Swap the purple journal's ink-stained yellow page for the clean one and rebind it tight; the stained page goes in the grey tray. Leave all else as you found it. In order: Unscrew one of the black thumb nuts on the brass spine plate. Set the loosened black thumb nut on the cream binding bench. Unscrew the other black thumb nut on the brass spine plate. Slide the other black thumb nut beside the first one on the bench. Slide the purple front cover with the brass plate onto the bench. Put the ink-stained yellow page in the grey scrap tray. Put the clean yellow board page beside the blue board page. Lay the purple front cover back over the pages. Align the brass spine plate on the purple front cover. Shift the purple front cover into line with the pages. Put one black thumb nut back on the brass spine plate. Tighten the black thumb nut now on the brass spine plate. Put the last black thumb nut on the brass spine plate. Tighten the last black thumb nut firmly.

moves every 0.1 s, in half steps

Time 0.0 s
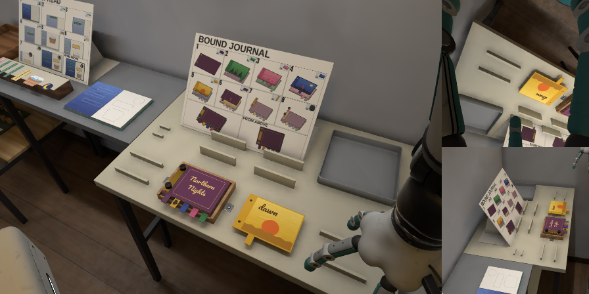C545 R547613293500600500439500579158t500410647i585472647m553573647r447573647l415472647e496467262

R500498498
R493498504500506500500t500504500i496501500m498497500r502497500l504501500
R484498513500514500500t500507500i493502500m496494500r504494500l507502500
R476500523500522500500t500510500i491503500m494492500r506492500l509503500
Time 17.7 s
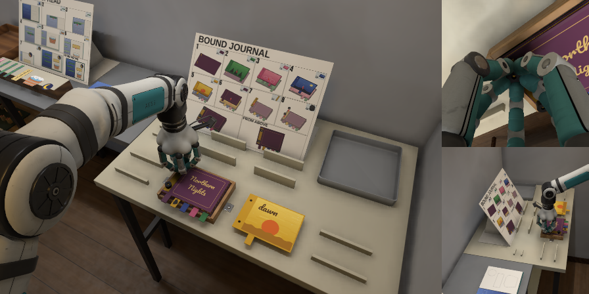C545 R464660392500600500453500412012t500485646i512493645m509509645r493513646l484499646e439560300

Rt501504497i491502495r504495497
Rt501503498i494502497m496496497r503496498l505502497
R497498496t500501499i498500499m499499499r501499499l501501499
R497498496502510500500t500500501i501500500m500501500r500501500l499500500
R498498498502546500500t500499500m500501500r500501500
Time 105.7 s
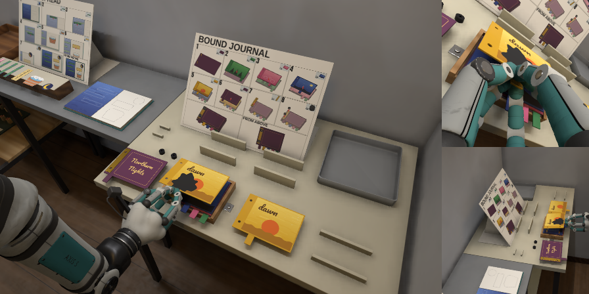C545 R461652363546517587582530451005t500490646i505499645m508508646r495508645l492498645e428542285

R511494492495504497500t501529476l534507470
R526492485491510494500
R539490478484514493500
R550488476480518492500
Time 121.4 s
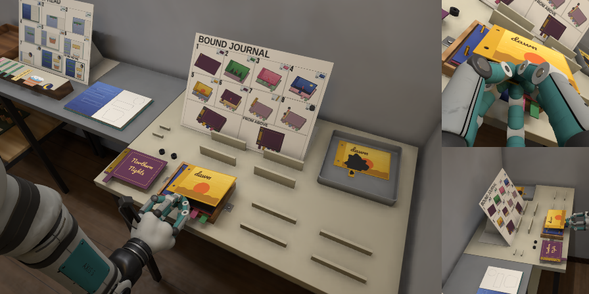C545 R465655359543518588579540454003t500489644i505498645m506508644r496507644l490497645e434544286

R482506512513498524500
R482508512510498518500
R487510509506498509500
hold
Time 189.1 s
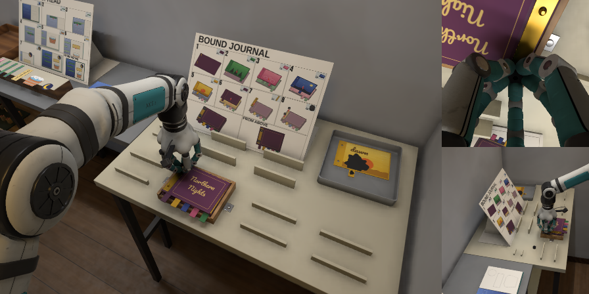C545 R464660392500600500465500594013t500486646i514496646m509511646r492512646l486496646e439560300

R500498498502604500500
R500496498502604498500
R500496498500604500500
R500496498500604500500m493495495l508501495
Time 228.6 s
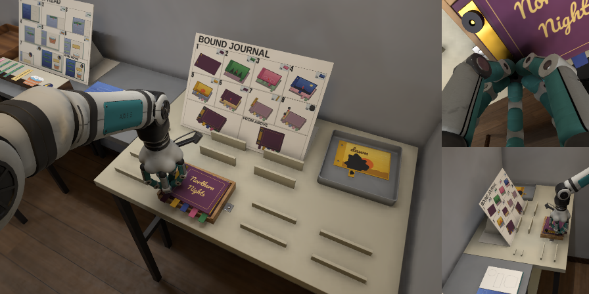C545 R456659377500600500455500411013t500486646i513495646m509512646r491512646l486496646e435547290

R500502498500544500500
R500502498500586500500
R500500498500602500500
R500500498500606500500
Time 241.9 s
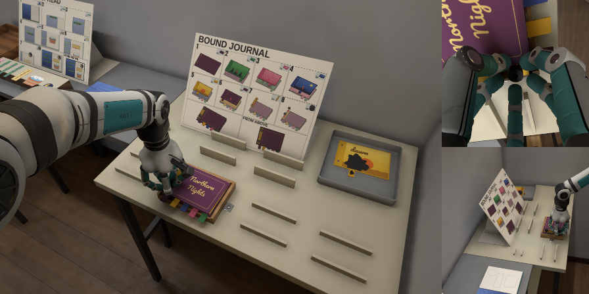C545 R455660377500600500400500500028t500478646i521493646m513518647r487518647l479493647e434547290

R499498496500396500500t500504500i496501500m497496500r503496500l505502500
R500496498502396500500t500508500i493502500
R500498498502396500500t500504500m497496500r503496500l505501500
R501498496500396500500t500505500m497495500r504496500l505501500
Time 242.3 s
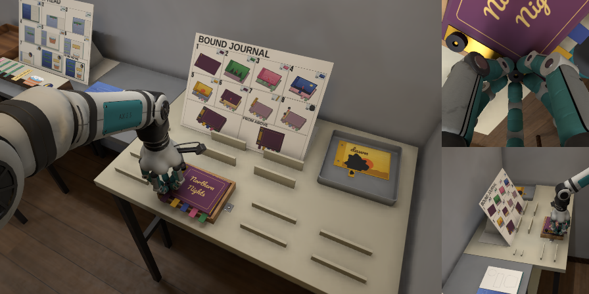C545 R456660377500600500429500429017t500484647i516495647m510514647r490514647l484495647e434547290

R500500498500412500500t500501500i497501500m498497500r502497500
R500500498500452500500t500503498i496501497m497496497r503496497l504502497
R500498498500500500500t500506496i491503494m495493494r505493494l508504494
R500498498500554500500t500505497i492502495m497494495r504496495l506503495
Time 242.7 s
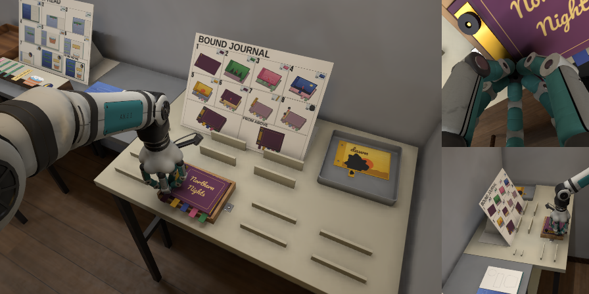C545 R456660377500600500446500416013t500486646i514496646m509512646r492511646l486496646e435547290

R500496498502590500500i493501497r504496497l505502497
R500496498502602500500i493501497m496495496l506501497
R500496498500604500500t500505498i492502496m494494496r503495497l507501497
R500496498500604500500
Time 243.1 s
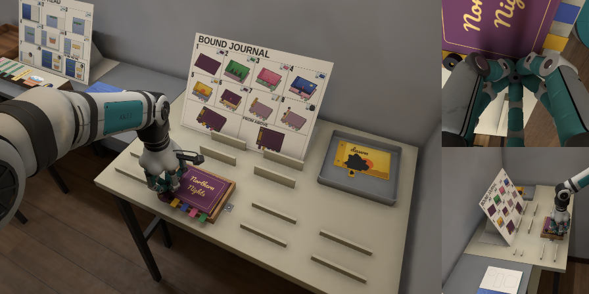C545 R456660377500600500403500476013t500486646i514495646m509512646r492512645l486496646e435547290

R500496498500604500500
R500496498500604500500t500505497
R500496498500604500500
R499496496502604500500
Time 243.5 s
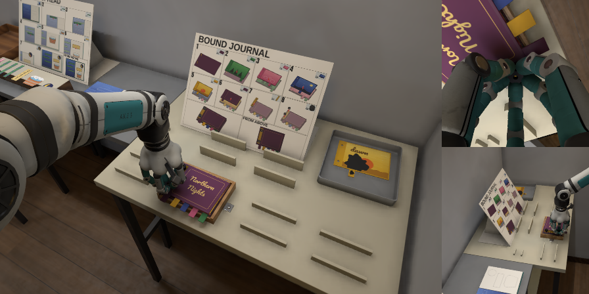C545 R456660377500600500414500551013t500486646i514495646m509512646r492512645l486495646e434547290

R499496496502604500500
R500496498500604500500
R500498498500604500500
R500498498500604500500
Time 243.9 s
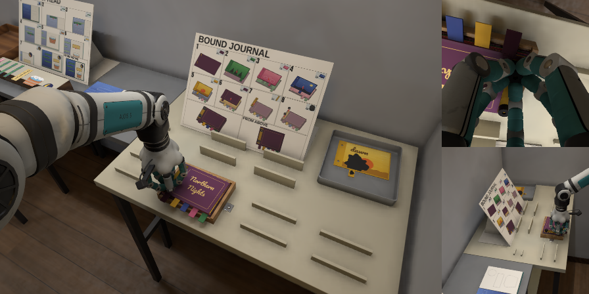C545 R456660377501600500475500597013t500486646i514495646m509512646r492512645l486495646e434547290

R498496498502604500500
R500496498502604500500
R500496498502604502500
R500496498500604502500
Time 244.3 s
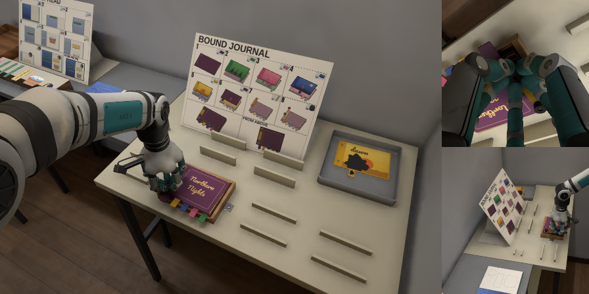C545 R456660377500600500550500586013t500486646i514495646m509512646r491512646l486495646e434547290

R500496498500604500500
R500496498500604500500
R498496498502604500500m495495496l508501495
R498496498502604500500
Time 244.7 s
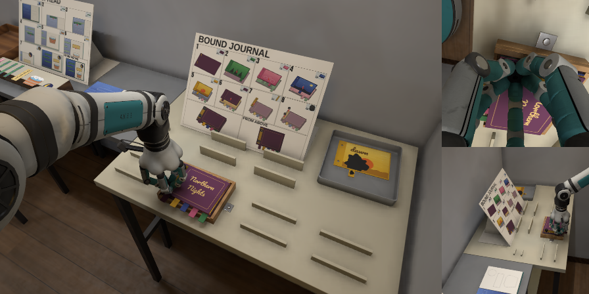C545 R456660377500600500597500526013t500486646i514495646m509512646r492512645l484500646e434547290

R498496498502604500500r503496497l511495495
R500496498502604500500l507499497
R500496498500604500500l506501497
R500496498500604500500
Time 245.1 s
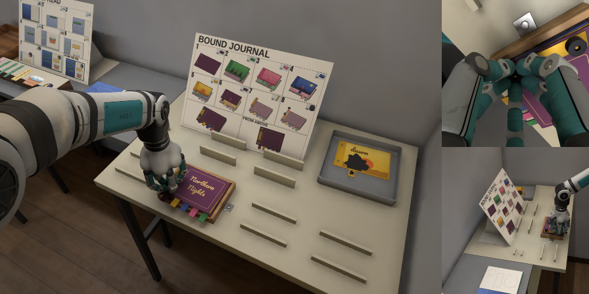C545 R456660377500600500587499451013t500486646i514496646m508512646r491512646l485499645e434547290

R500496498502604500500i492501496l507502497
R499496496502604500500
R500496498502604500500
R500496498500604500500
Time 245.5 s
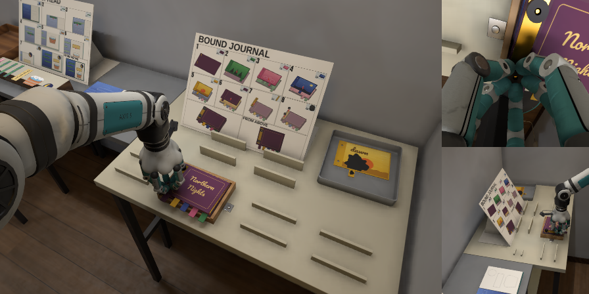C545 R456660377501600500527500404013t500486646i514495646m509512646r492512645l486500645e434547290

R498496498500586500500
R500498498500544500500
Rm496494496r503495498l506502496
Rt500504498i493501496m497495497r502496498l505501497
hold
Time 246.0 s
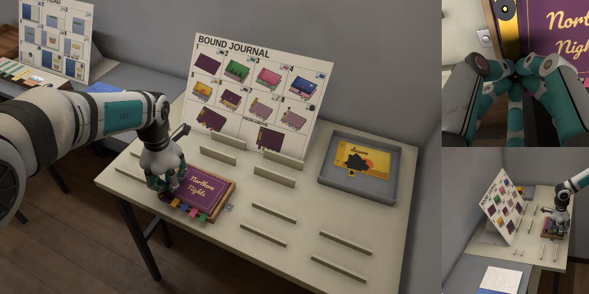C545 R456660377500600500499500400013t500486646i514495646m509512646r492512646l486500645e435547290

R500496498t500502499i496501498m498497499r501498499l503500499
R500494498502502500500t500501500i499500500m499500500r501500500l501500500
R500494498502484500500t500499500i501500500m500501500r500501500l499500500
R499496496500442500500r499501500
R499496496500408500500t500499499m501500499
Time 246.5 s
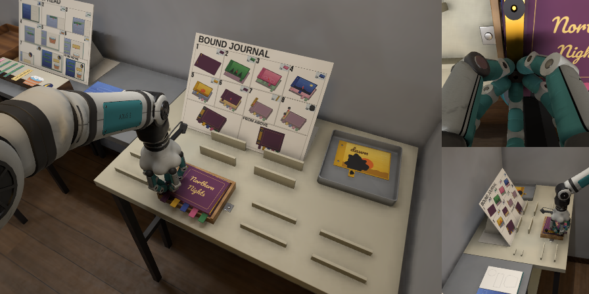C545 R456660377500600500517500401016t500485646i516495646m509513646r491514646l484500646e434547290

R500498498500396500500t500499500i501499500m501501500l499500500
R500498498500396500500t500496500i504498500m503503500r498503500l496499500
R500498498500396500500m503503500r498502500
R499498496500396500500m502502500r498502500l496497500
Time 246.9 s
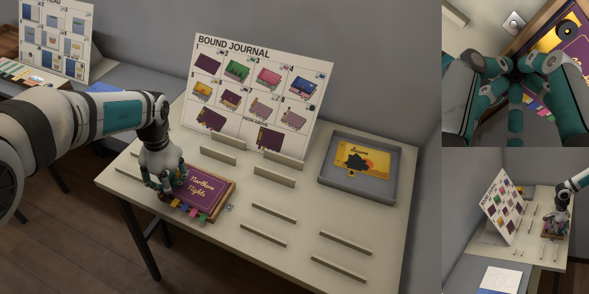C545 R456660377500600500581500442022t500481646i518494646m512516646r489515646l482499645e434547290

R499498496500396500500t500498500i502500500m501502500r498502500l498496500
R500498498500396500500t500498501l499496501
R500498498500396500500i501500501l499497501
R500498498500396500500l499498501
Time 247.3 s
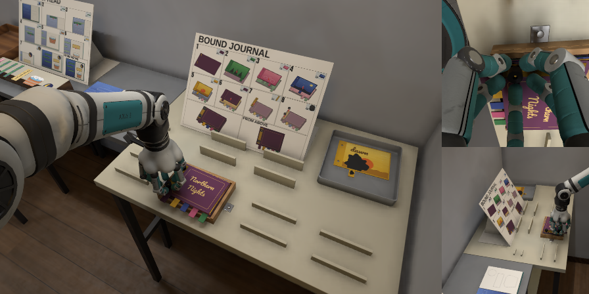C545 R455660377500600500599500516027t500479647i520494646m513517646r488517646l479495646e434547290

R500496498500396500500
R502496498500396498500
R501498496500396498500l500499500
R499498496500396500500r500500501
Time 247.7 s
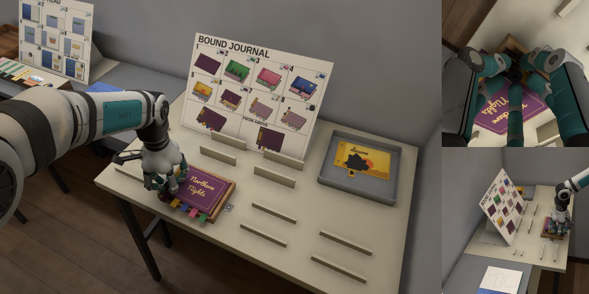C545 R456660377501600500559499581027t500479647i520493647m513517646r487517646l479494646e434547290

R500498498500398500500
R500498498500398500500
R500498498498396500500
R500498498500396500500
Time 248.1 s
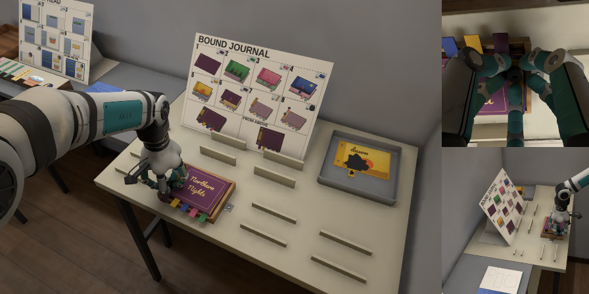C545 R456660377500600500485500599027t500478647i520493647m513517646r487518647l479493646e435547290

R500498498500396500500
R499496496500396498500
R500496498500396498500
R500498498500396500500
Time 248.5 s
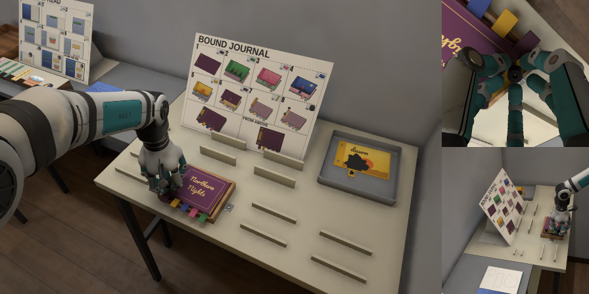C545 R456659377501600500420501560027t500478647i520493647m513517646r487517647l479493646e434547290

R500498498500396500500
R499498496500396500500
R499496496500396500500t500502500i497501500m499499501r502498500l502501500
R500498498500396500500t500505500i495502500m497496501r503495500l505502500
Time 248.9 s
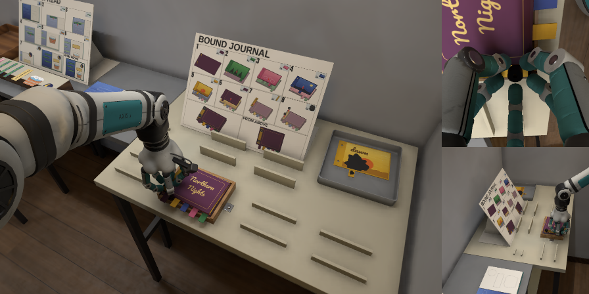C545 R455660377500600500401500486026t500479647i520494647m513517646r488517647l480493646e434547290

R500498498500396500500t500505500i494502500m495494500r504495500
R500498498500396500500t500505500i494502500m497495500r504495500l505501500
R500498498500396500500t500505500i495501499m497495499r503496499l505501500
R500498498500420500500t500501500i497500499m499498499r501498499l501500500
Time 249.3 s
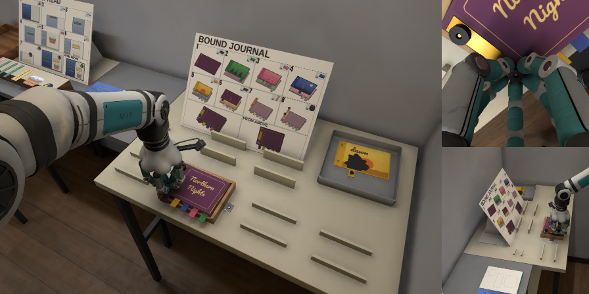C545 R456660377500600500439500420015t500485647i515496648m509513647r491512648l485495647e434547290

R500500498500460500500t500503497i493501496m496495496r504495496l504502497
R500500498500512500500t500506496i489502494m494491494r507492494l508503495
R500498498502564500500i490502494m495493495r506493495l507502495
R500496498502594500500m495493495l507502496
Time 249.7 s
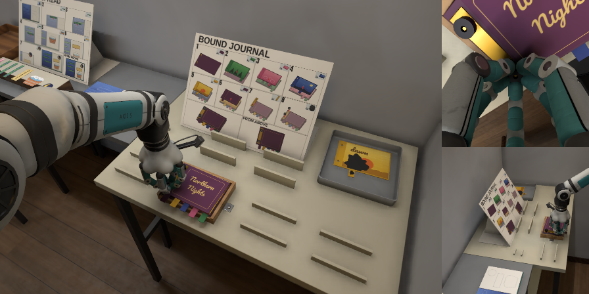C545 R456660377500600500436500423013t500486646i514496647m509512646r492511646l486496646e434547290

R500496498500602500500m494493495l507501496
R500496498500604500500
R500496498502604500500m494494496
R500496498502604500500
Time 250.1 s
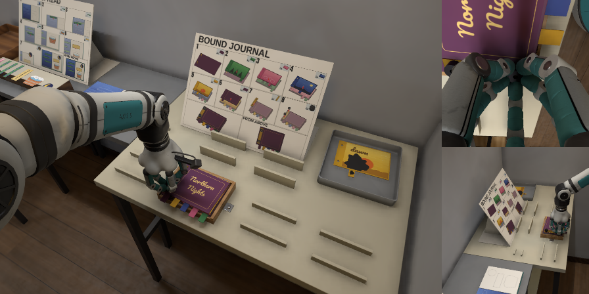C545 R456660377500600500401500489013t500485646i514495647m509511646r492511646l486496646e434547290

R500496498500604500500
R500498498500604500500t500503498i494506496m495496497r503495497l505500498
R500498498502604500500i494510496m495495496r504494496
R497498496502604500500t500504498i493509496m494494496r504493496l506500498
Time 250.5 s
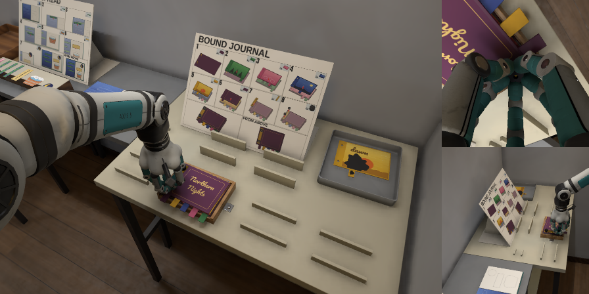C545 R456660377501600500422501562013t500485646i513492646m508512646r492511646l486495646e434547290

R500496498500604502500t500505498i492505496m495493496r505493496l507501497
R500496498500604502500t500506497i492504495r507493495l507502495
R500498498502604500500l507503496
R498496498502604500500i492504495
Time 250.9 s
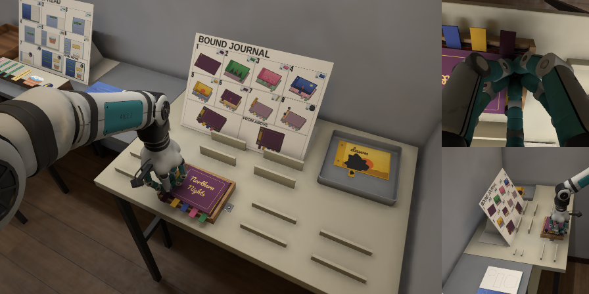C545 R456660377501600500488500599012t500486646i512491646m508512646r492511646l486495646e434547290

R498496498500604500500t500505497m494493495
R500496498500606500500
R500496498500604500500
R498496498502604500500
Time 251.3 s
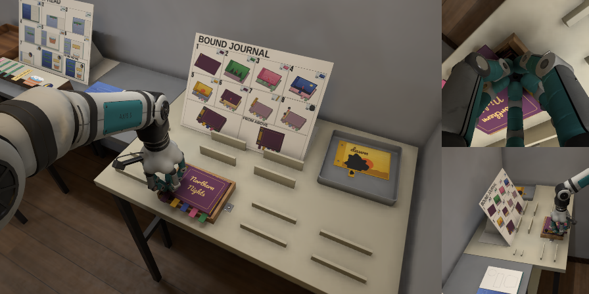C545 R456660377501600500562500579012t500485646i512491646m508512646r492511646l486495646e434547290

R498496498502604500500
R500496498502604502500i491503495m495494496r507494495
R500496498502604502500
R500496498500604500500
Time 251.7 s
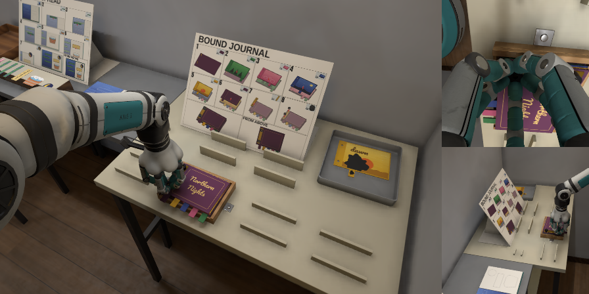C545 R456660377500600500599500513013t500486646i512491646m508512646r492511646l486496646e434547290

R498496498500604500500
R498496498500604500500
R500496498502604500500
R500496498502604500500
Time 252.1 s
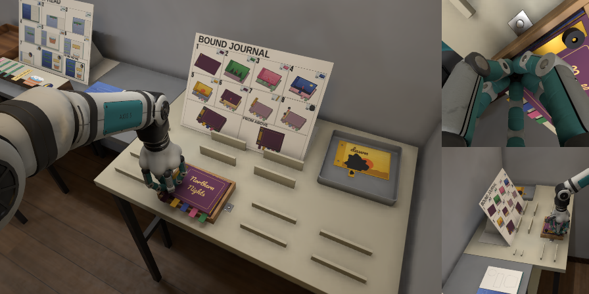C545 R456660377501600500579499439013t500486646i512491646m509512646r493513647l486496646e434547290

R500496498502604500500
R500498498500604500500t500506497m494495496r502489495l508502496
R498496498500604500500r499487495l508503495
R498496498502578500500t500505498i492504496m494493495r495486496l507503496
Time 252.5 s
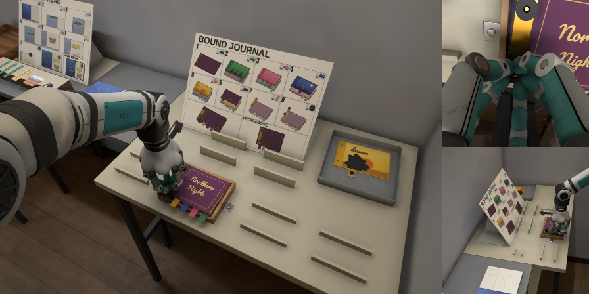C545 R456660377501600499514499401013t500486646i511491646m509511646r497514646l486496646e434547290

R500496498502536500500i492503496r502490496l507502496
hold
hold
R498496498500500500500t500504498i494502497m496496497r502494497l505501497
R498494498500494500500t500501499i498501499m499499499r500498499l502501499
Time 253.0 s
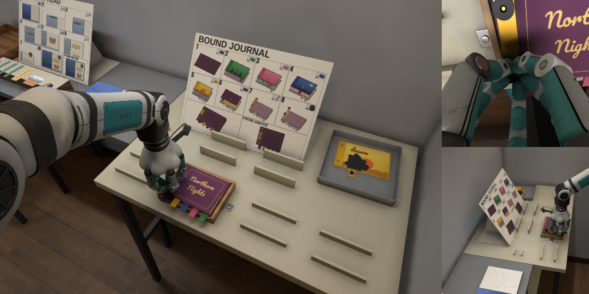C545 R456660377501600500497500400013t500485646i511491646m509511646r496514646l486495646e434547290

R498494498500456500500t500499500i501500500m500501500r499500500l499500500
R500496498500416500500r499500500
R500496498500398500500t500499500m500500499r499500500l499500500
R500498498500396500500t500499500i500499499m501500499r500500499l498500500
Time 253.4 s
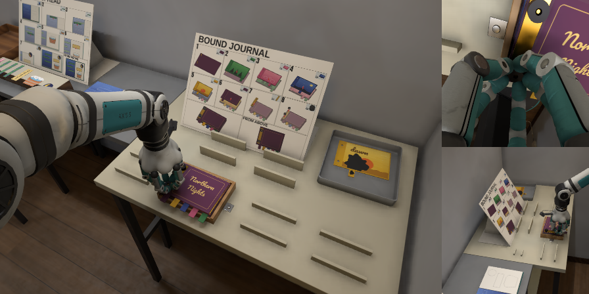C545 R456660377501600500546499411017t500484646i513491647m510513647r494515647l485495646e434547290

R500498498500396502500t500497500i503499499m502502499r499502499l496499500
R499498496500396500500t500495500i506499500m503504500r495504499l495498500
R501498496500396500500i506501500m503504500r493504499
R500498498500396500500t500497500i505502501m501503501r494502500
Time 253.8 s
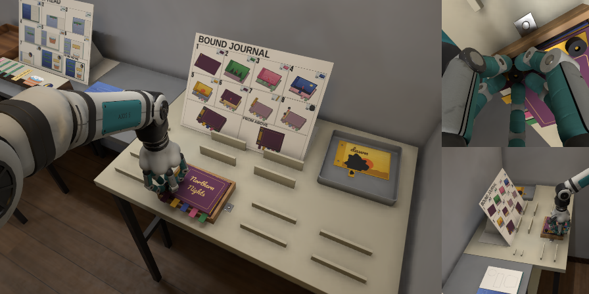C545 R455660377501600500595499470025t500480646i517490646m513516646r490518646l480494646e434547290

R500498498500396500500i503502501r497500501
R500498498500396500500r499499501
R500498498500396500500i501501500
R500498498500396500500
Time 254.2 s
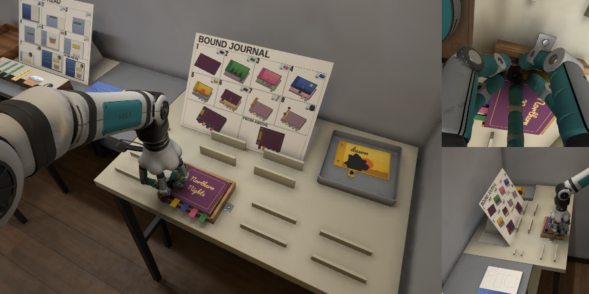C545 R455660377500600500589499546028t500478646i520492647m513518647r487518647l479493646e434547290

R499498496500396500500
R501496496500396500500
R502496498500396498500
R500498498500396498500
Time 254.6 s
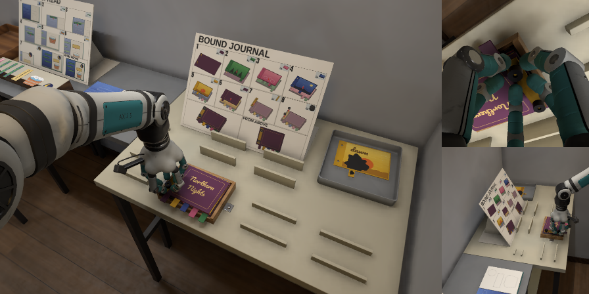C545 R456659377500600501531499595028t500478646i521493647m513518647r487518647l479493646e434547290

R498498498498396500500
R500498498498398500500
R500498498500398500500
R499498496500396500500
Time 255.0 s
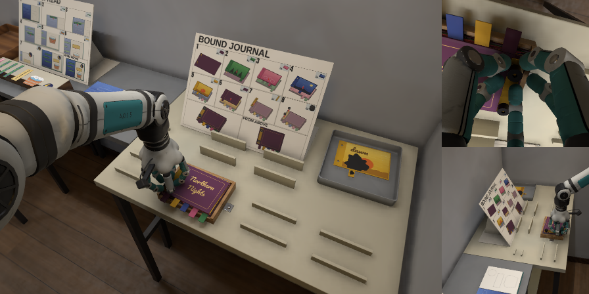C545 R456660377500600500456500590028t500478646i521493647m513518647r487518647l479493646e434547290

R499496496500396500500
R500496498500396500500
R500498498500396500500
R500498498500396500500
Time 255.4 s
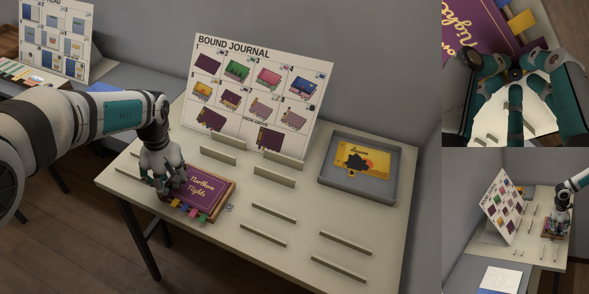C545 R455660377500600500405500532028t500478646i521493647m513518647r487518647l479493646e434547290

R499498496500396500500m500499500r500499500
R499498496500396500500t500504500i496502500m498496500r502496500l503501500
R500498498500396500500t500507500m497496500r503496500l506502500
R500498498500396500500t500505500i495502500m497496500r503496500l509503500
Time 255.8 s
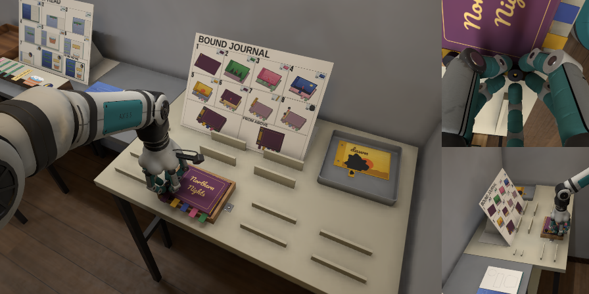C545 R455660377500600500410500456022t500482646i518494647m511515647r488516647l482494646e434547290

R500498498500396500500t500505500i495502500m496496500r504495500l504501500
R501498496502406500500t500504500i495502500m497496500r503495500l504501500
R499498496502442500500t500502499i496501498m498497498r502497498l503501498
R500500498500490500500t500505496i492502494m496493494r505494494l508503495
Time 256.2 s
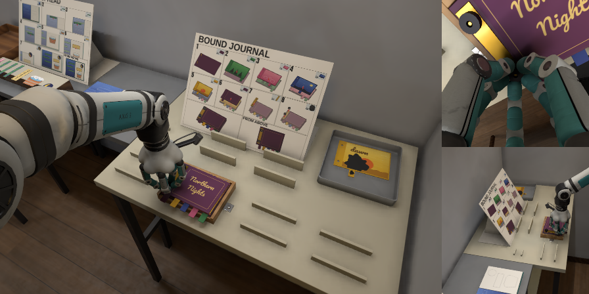C545 R456660377500600500453500412014t500485647i515496648m508513647r490512648l486495647e434547290

R500500498500544500500t500508495i489503493m495490493r508492493l511504493
R500498498500584500500t500506496i492502495m496492495r506494495l508503495
R500496498500602500500t500506497i491503495m495492495l509502495
R500496498502604500500t500507496i489504494m493492494r506492495l510501495
